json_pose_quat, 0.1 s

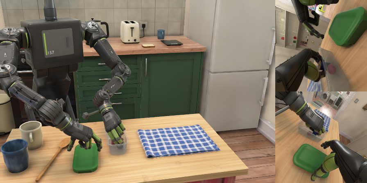R 621 -123 63, -12 6 -99, 50 87 -1, 96, tips 15 -12 123, 24 106 124, 6 106 125, -10 40 66, -21 39 59. L 630 43 35, 45 34 -83, -81 54 -22, 24, tips 14 -26 124, 24 -66 125, 6 -65 125, -10 -43 56, -22 -42 51. Camera 1485 -486 674, -75 55 -37, 59 81 0
{"right": {"position": [0.621, -0.123, 0.063], "rotation": [0.064, -0.258, -0.964, -0.014], "gripper": 0.096, "thumb": [0.015, -0.012, 0.123], "index": [0.024, 0.106, 0.124], "middle": [0.006, 0.106, 0.125], "ring": [-0.010, 0.040, 0.066], "little": [-0.021, 0.039, 0.059]}, "left": {"position": [0.630, 0.043, 0.035], "rotation": [0.292, -0.477, 0.828, 0.037], "gripper": 0.024, "thumb": [0.014, -0.026, 0.124], "index": [0.024, -0.066, 0.125], "middle": [0.006, -0.065, 0.125], "ring": [-0.010, -0.043, 0.056], "little": [-0.022, -0.042, 0.051]}}

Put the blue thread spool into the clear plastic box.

{"right": {"position": [0.620, -0.123, 0.063], "thumb": [0.014, -0.012, 0.123]}, "left": {"gripper": 0.022, "index": [0.024, -0.067, 0.125], "ring": [-0.010, -0.042, 0.056], "little": [-0.021, -0.041, 0.051]}}
